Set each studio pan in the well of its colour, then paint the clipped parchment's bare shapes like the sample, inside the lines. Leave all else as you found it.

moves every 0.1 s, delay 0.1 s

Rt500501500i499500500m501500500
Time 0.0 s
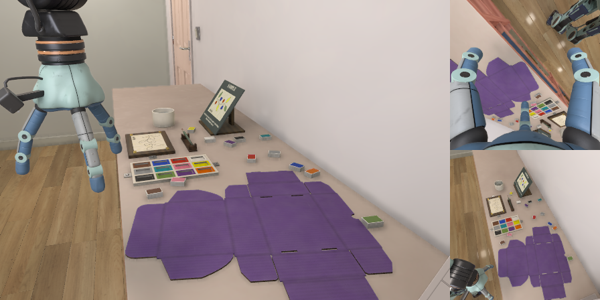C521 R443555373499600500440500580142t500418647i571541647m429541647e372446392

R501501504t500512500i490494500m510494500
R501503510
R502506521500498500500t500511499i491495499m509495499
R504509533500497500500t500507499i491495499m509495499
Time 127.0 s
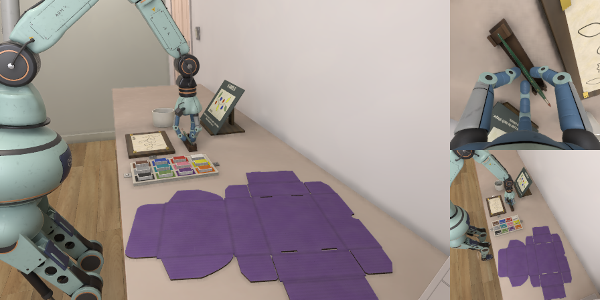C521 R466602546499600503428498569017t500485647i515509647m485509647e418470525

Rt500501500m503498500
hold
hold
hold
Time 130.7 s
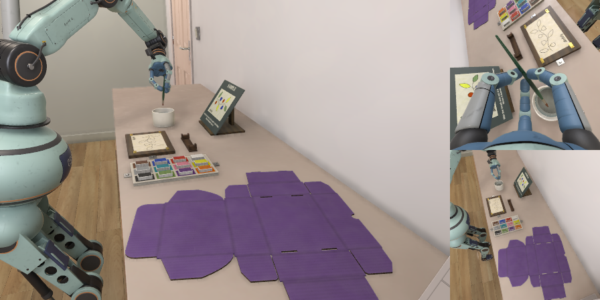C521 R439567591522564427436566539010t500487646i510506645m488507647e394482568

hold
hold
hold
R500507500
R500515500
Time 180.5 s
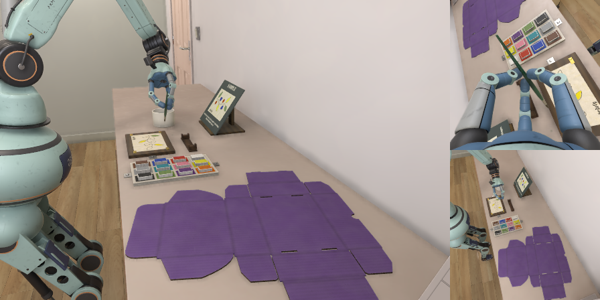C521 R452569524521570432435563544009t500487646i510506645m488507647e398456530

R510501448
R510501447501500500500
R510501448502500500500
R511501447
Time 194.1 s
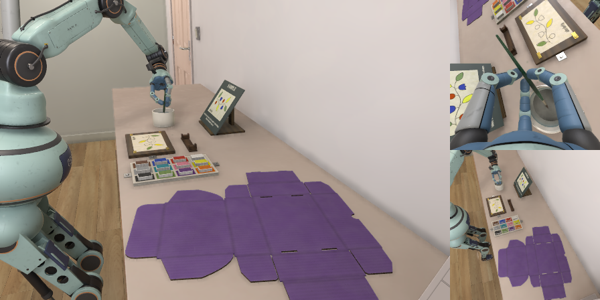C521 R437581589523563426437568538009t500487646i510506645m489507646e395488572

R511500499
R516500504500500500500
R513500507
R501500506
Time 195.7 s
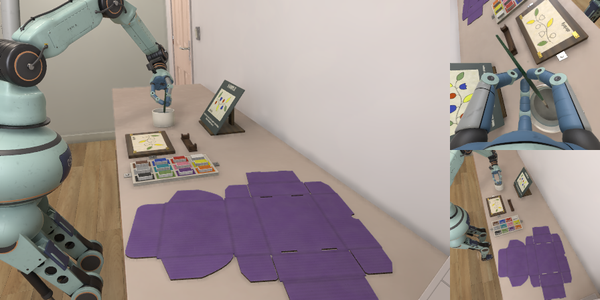C521 R439581591523563426437568538009t500487646i510506645m489507646e396490573

hold
R500493500
R500485499
R502475494
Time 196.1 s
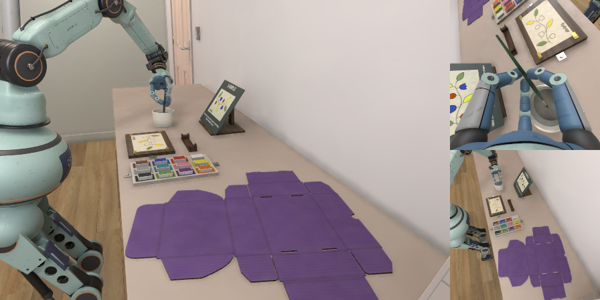C521 R439579591523563426437568538009t500487646i510506645m489507646e395488572

R505470485
R509478469501500500500
R514489454502500501500
R516496447502500501500
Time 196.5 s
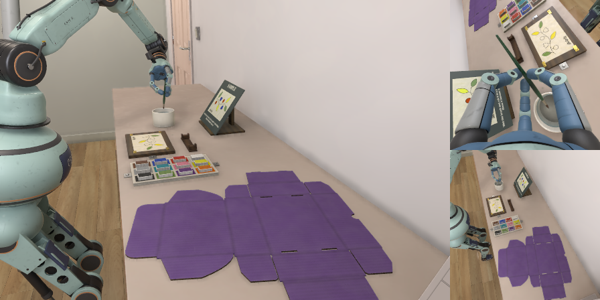C521 R442569581523564427437567539009t500487646i510506645m489507646e396476562

R516499446502500501500
R516500448502500500500
R516500448502500500500
R516500447502500501500
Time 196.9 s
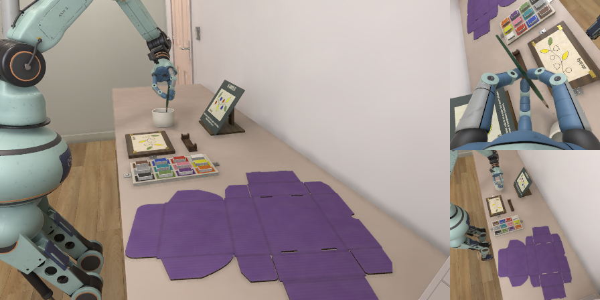C521 R449568558523567429436565541009t500487646i510506645m489507646e399466548

R516501447502500501500
R516501447502500500500
R516501447503500500500
R516501448502500501500
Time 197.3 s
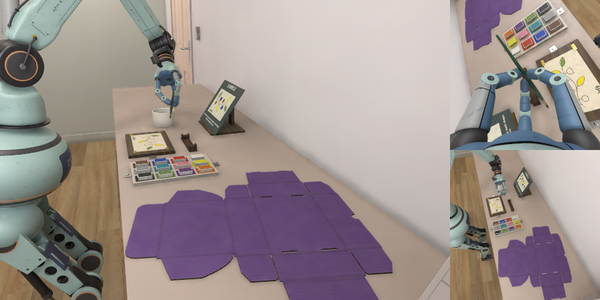C521 R456569535522570431436563544009t500487646i510506645m489507646e401460535

R516502448502500501500
R515503449502500500500
R515504448502500500500
R516506448502500500500
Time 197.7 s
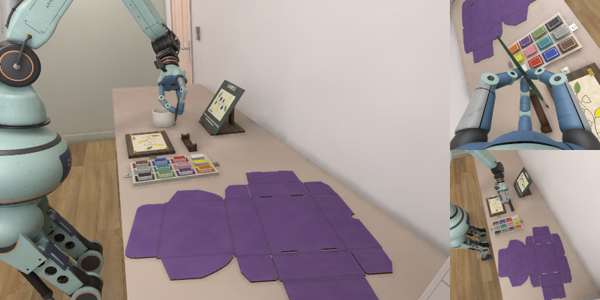C521 R462570512521572434435560546009t500487646i510506645m489507646e403457524

R516509449502500500500
R514514453502500501500
R513519458
R510521469501499500500
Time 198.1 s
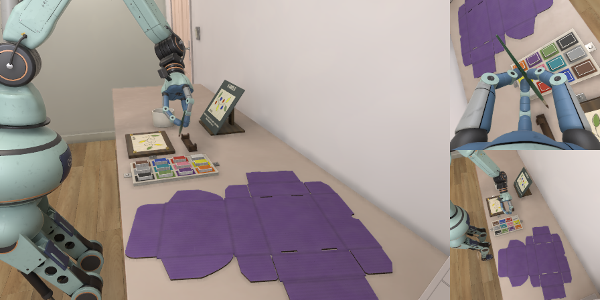C521 R469576490519575437434558548009t500487646i510506645m489507646e409459515

R506520481
R503517490
R502513497
R501508500
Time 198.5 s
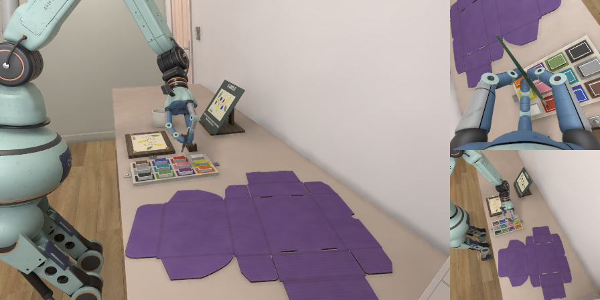C521 R471584483520576437434557548009t500487646i510506645m489507646e414463514

R500504500
R500503500
R500503500
R500503500
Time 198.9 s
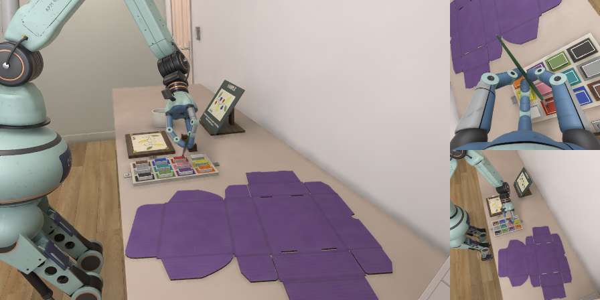C521 R471586483520575437434557548009t500487646i510506645m489507646e415464514

R498503500
R490502498
R486500496
R497499499
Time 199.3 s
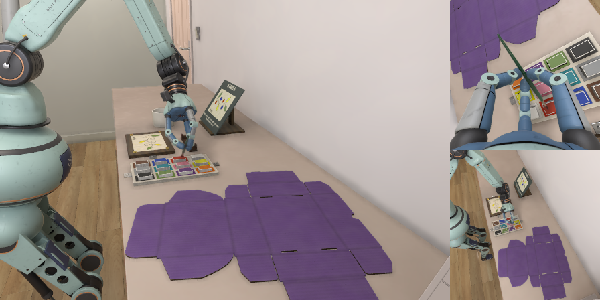C521 R469587482520575437434557548009t500487646i510506645m488507646e414463514

R510500502
R503501501
R490500497
R497499499
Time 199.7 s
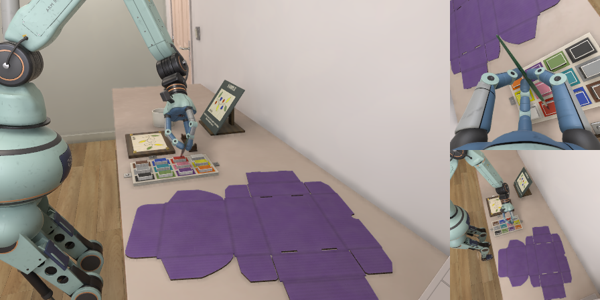C521 R469587482520575437434557548009t500487646i510506645m488507646e414463514

R509500503
R503501501
R489500497
R486495498
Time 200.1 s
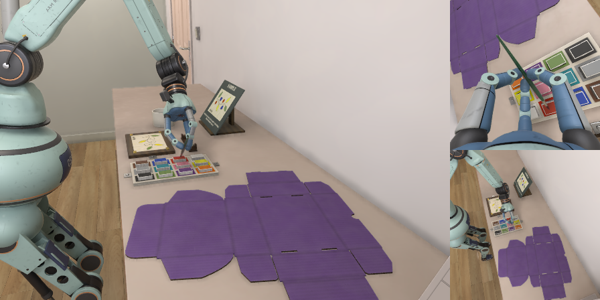C521 R469587482520575437434557548009t500487646i510506645m488507646e414463514

R490491504
R489490517
R482491529
R476494537
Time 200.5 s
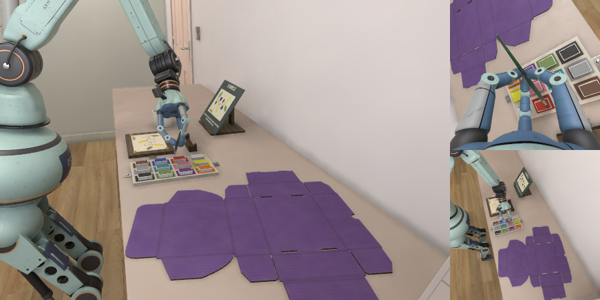C521 R463583486520575437434558548009t500487646i510506645m488507646e409459516

R473496541
R472498543
R472500543
R472500543
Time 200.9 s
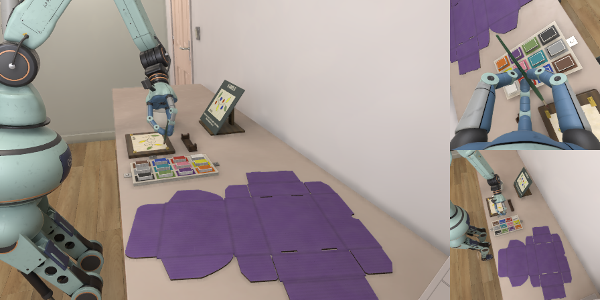C521 R452581504520575437434558548009t500487646i510506645m489507646e403457525

R472501543501501501500
R473502543
R473503543
R475504539
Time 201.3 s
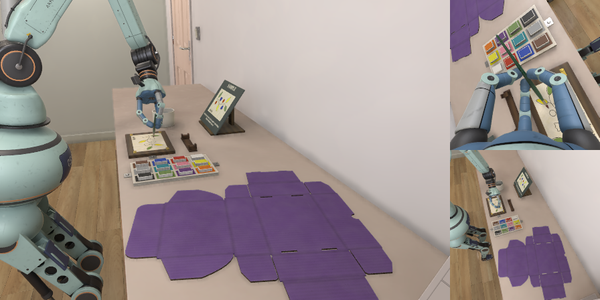C521 R440582522520575437434558548009t500487646i510506645m488507646e398457534

R478505533
R485507523
R490509515
R495509508
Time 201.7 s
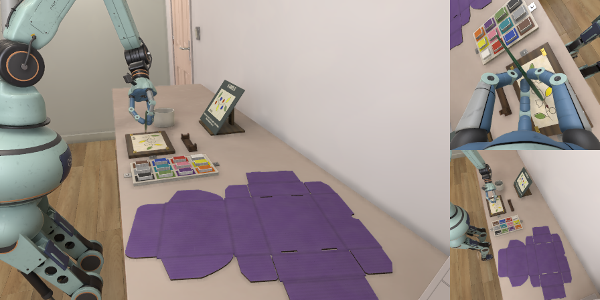C521 R431584535520575437434558548009t500487646i510506645m488507646e396460542

R499507503
hold
hold
hold
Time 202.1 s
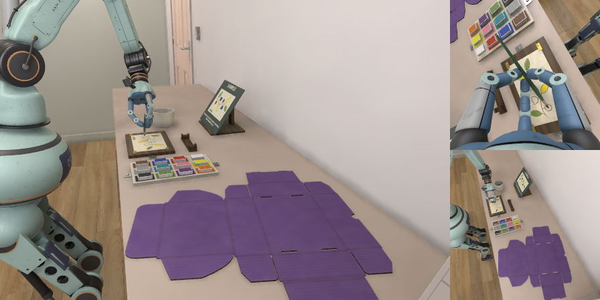C521 R430587536519576437434557549009t500487646i510506645m488507646e397461543

R500502499
R501504499
R501504499
hold
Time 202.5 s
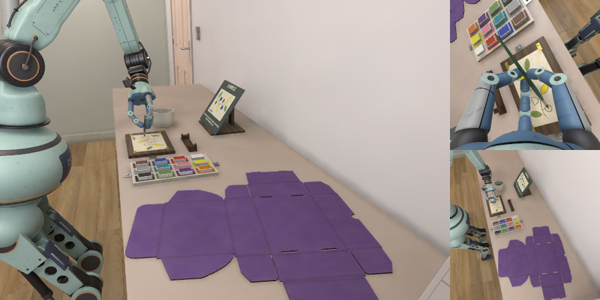C521 R431588536519576438434557549009t500487646i510506645m489507646e398462543

hold
hold
hold
R500500498
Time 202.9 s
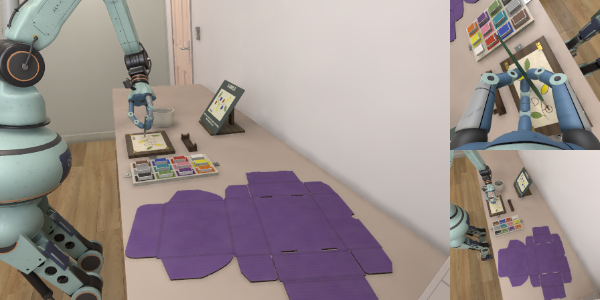C521 R431588536519576438434557549009t500487646i510506645m489507646e398462543

R501500496
R502500498
R502500501
R501500503
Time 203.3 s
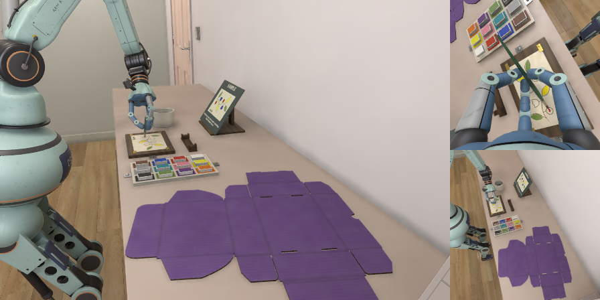C521 R431588535519576438434557549009t500487646i510506645m489507646e398462543

R500500504
R498500503
R496500502
R496500499
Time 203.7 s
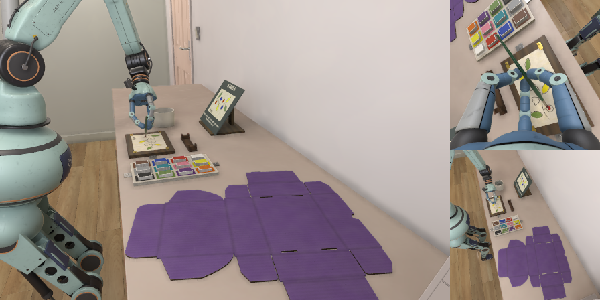C521 R431588536519576438434557549009t500487646i510506645m488507646e397462543

R498500497
R500500496
R501500495
R500500496
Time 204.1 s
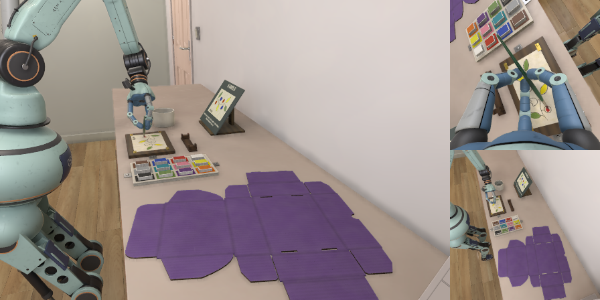C521 R430588535519576438434557549009t500487646i510506645m488507646e397462543

R500500498
R502500499
R504500500
R504500501
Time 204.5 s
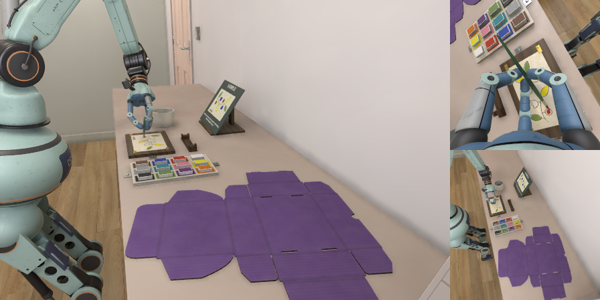C521 R431588534519576438434557549009t500487646i510506645m488507646e398462542

R503500502
R502500503
R502500503
R501500503
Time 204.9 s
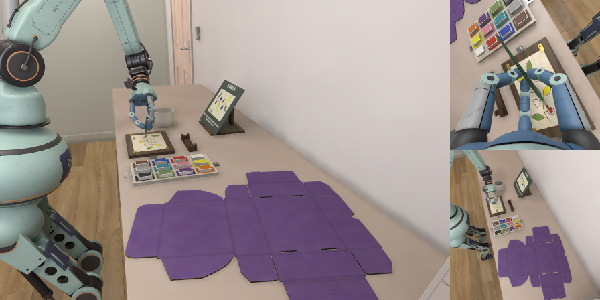C521 R432588535519576438434557549009t500487646i510506645m488507646e398462543

R500500503
R499500503
R498500503
R497500502
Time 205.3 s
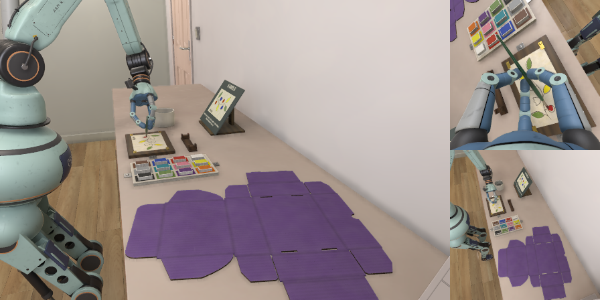C521 R432588536519576438434557549009t500487646i510506645m488507646e398462543

R496500502
R495500500
R496500499
R497500498
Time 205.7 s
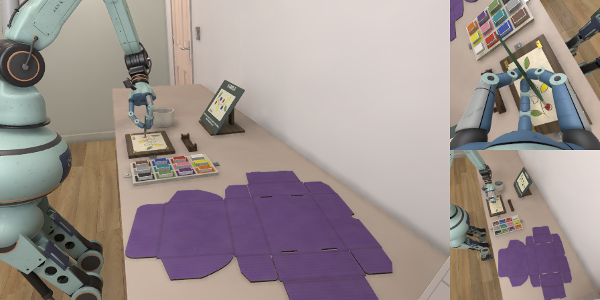C521 R430588537520576438434557549009t500487646i510506645m488507646e397462544

R498500497
R499500496
R500500496
R501500496
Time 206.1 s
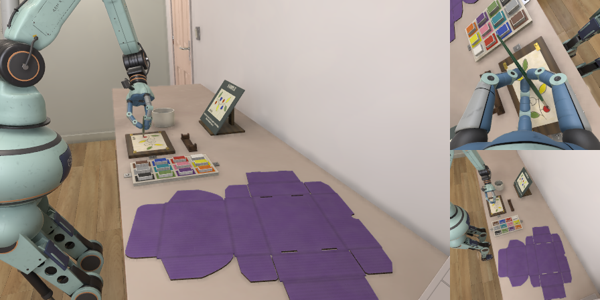C521 R429588535520576438434557549009t500487646i510506645m488507646e397462543

R501500497
R501497499
R501495501
R501496502
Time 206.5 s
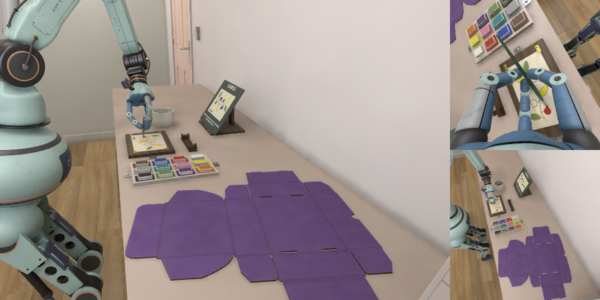C521 R430587535519576438434557549009t500487646i510506645m488507646e397461542

hold
hold
hold
R500494500
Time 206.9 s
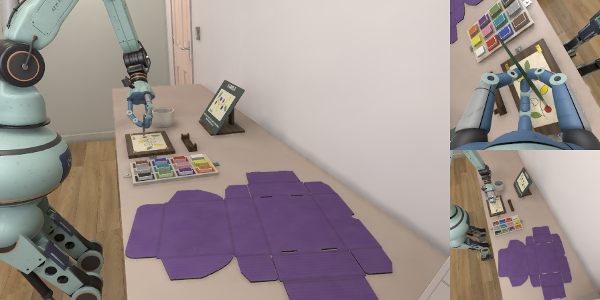C521 R430586535519576438434557549009t500487646i510506645m488507646e397461542

R500487502
R501477509498500499500
R502470518497500499500
R504471530496500499500
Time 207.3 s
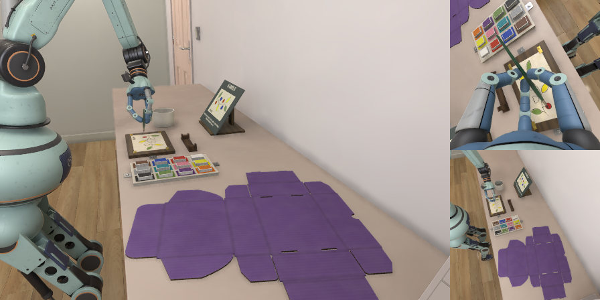C521 R430579538520574436435559548009t500487646i510506645m488507646e392457540

R506476541496500499500
R508484547495500499500
R508490550495500499500
R508495551495500499500
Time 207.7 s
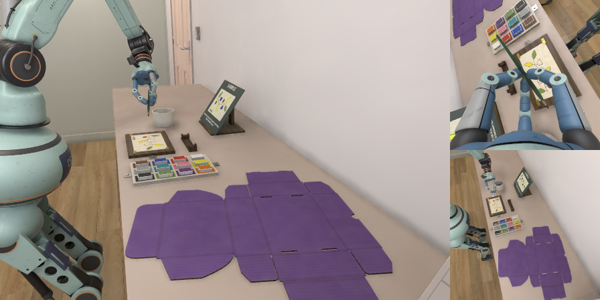C521 R433569555521570432435562544009t500487646i510506645m488507646e392462549

R508497550496500498500
R508499550496500498500
R508501550496500499500
R508508545496500499500
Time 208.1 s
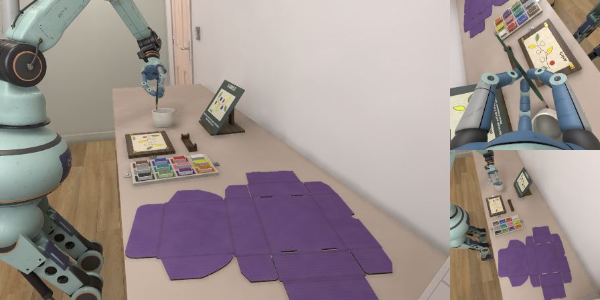C521 R436568577522565427437567540009t500487646i510506645m488507646e394475563

R507516539
R504523523499499499500
R501526507
R500521499
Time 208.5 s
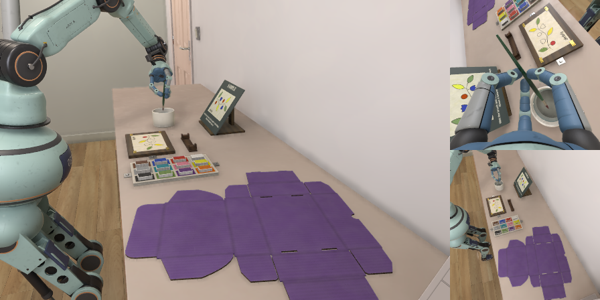C521 R439575591523562425437568537009t500487646i510506645m488507646e395489572

R500514498
R500507500
hold
hold
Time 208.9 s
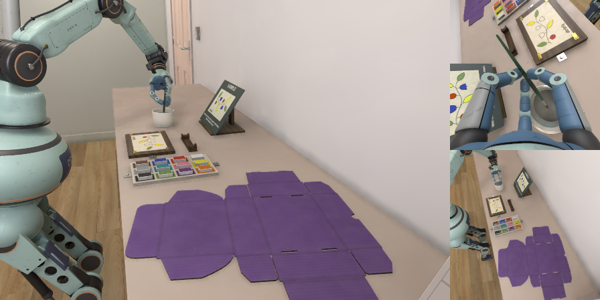C521 R439581591523562425437569537009t500487646i510506645m488507646e396491573

hold
R500493500
R501485499
R502475493
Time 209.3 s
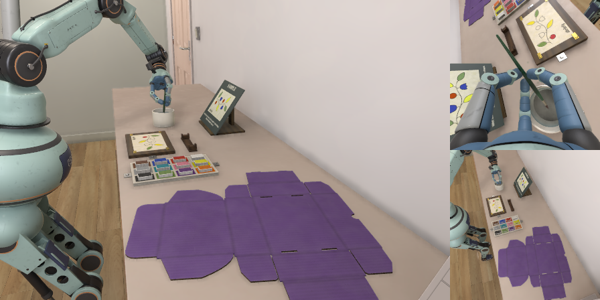C521 R439578591524562425437568537009t500487646i510506645m488507646e395488572

R504470484
R509478469501500500500
R514490455502500501500
R516496448502500501500
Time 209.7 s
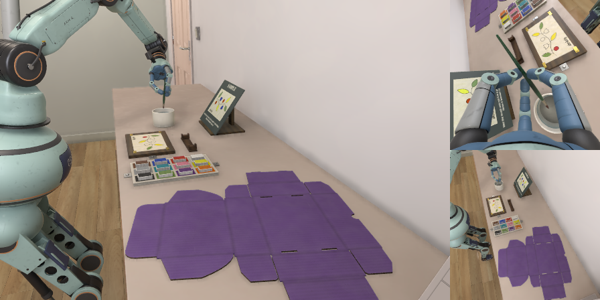C521 R442569581524563426437568538009t500487646i510506645m488507646e396476562

R516498447502500501500
R516499448502501501500
R516500447502501500500
R516501447502500500500
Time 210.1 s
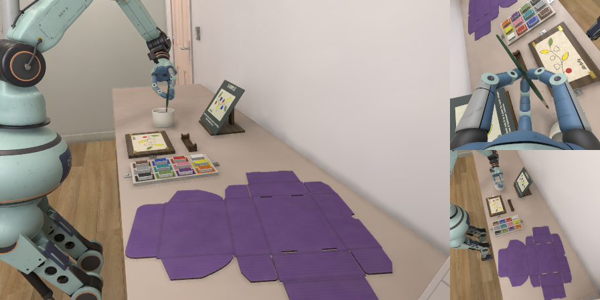C521 R449568558522566428436565541009t500487646i510506645m488507646e399466548

R516501447502500501500
R515501448502500501500
R516501448502500500500
R516501448502500500500
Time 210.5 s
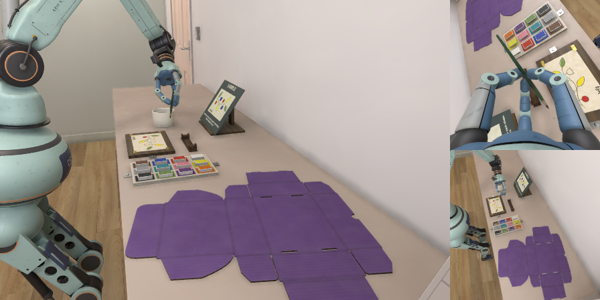C521 R456569534521569431436563543009t500487646i510506645m488507646e401460536

R516501448502500501500
R515503448502500501500
R515505447502499500500
R516507449502499500500
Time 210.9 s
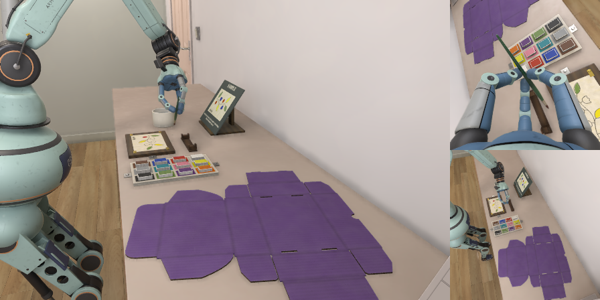C521 R462570512520572433435561546009t500487646i510506645m488507646e403457524

R516509449502500500500
R515514452502500500500
R513519458502500500500
R509521470
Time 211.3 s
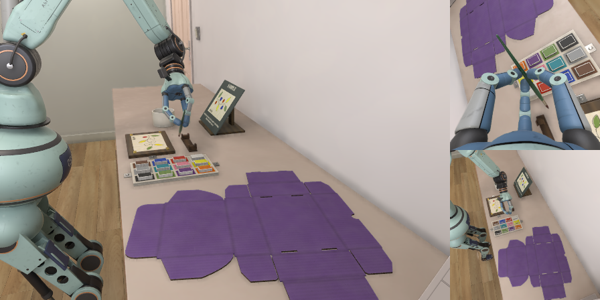C521 R469575490520574436435559548009t500487646i510506645m488507646e408459516

R506522480
R504517491500500500500
R502513497
R500508499
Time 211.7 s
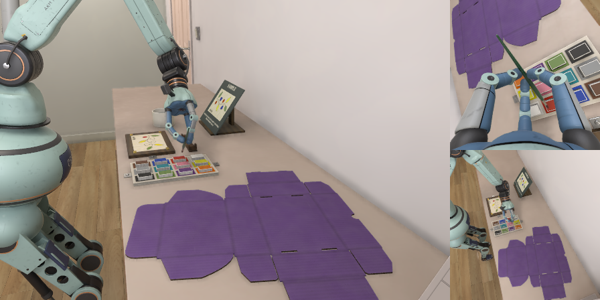C521 R471584483519575437434558548009t500487646i510506645m488507646e414463514

R500504500
R500503500
R500503500
R500503500
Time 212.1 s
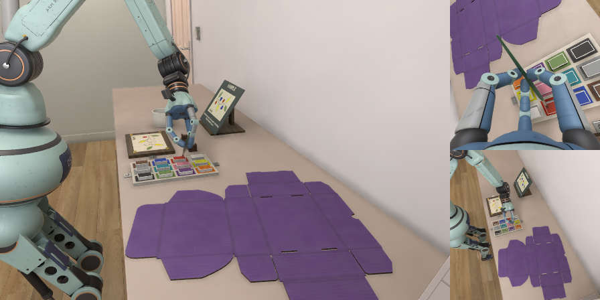C521 R471586483520575436434558548009t500487646i510506645m488507646e415464514

R498503500
R491502498
R486500496
R497500499
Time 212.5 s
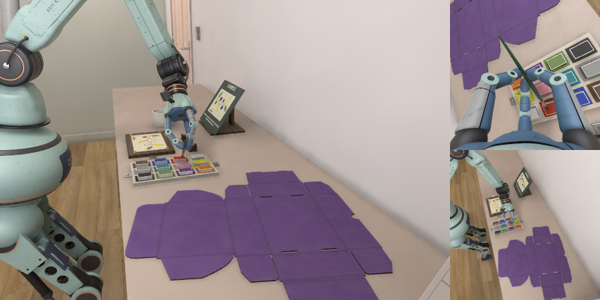C521 R469587482520575436434558548009t500487646i510506645m488507646e414463514

R510500503
R503500501
R490500497
R497500499
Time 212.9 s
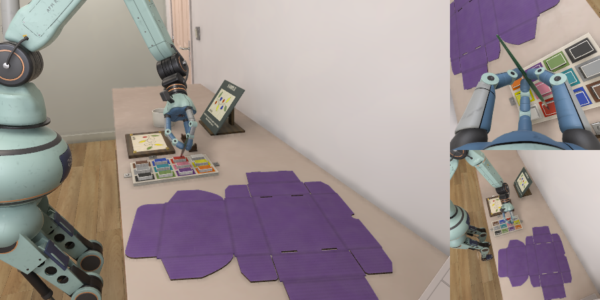C521 R469587482520575436434558548009t500487646i510506645m488507646e414463514

R509500503
R503500501
R489499497
R486495499
